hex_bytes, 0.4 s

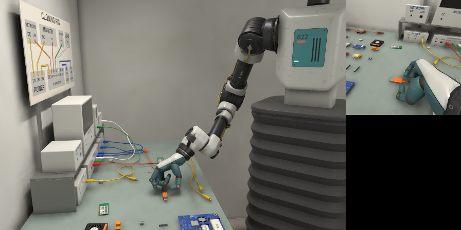R -26 454 871, -3 86 -52, -100 0 5, 13, tips 17 26 106, 18 67 108, 6 43 74, -10 40 66, -21 39 60. Base. Camera 470, 0 21 98, 100 0 0

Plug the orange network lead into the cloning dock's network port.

7FD8118D980B7EB7D5DB7800800800800800800800800800800800800800800800800800800
